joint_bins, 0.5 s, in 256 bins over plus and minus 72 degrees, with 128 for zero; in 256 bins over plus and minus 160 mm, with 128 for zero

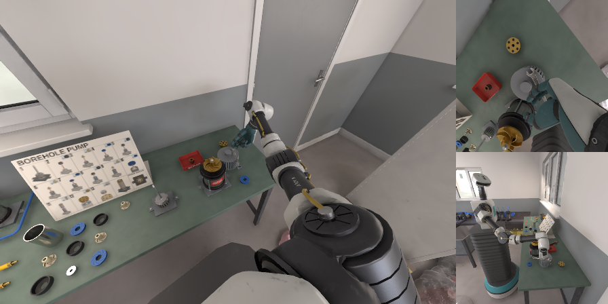R joints 43 36 56 57 -102 72, 530 -418 170, 5 91 -42, 19 -42 -88, 21, tips 15 29 125, 23 65 125, 6 65 125, -10 40 66, -22 39 60. Torso joints 412. Base. Head -35 45. Camera 64 -52 716, 57 -40 -71, -57 -82 0

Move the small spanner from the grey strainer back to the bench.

128 127 129 128 128 129 58 128 128 128 128 128 128 128 128 128 128 128 128 128 128 128 128 125 119 123 128 128
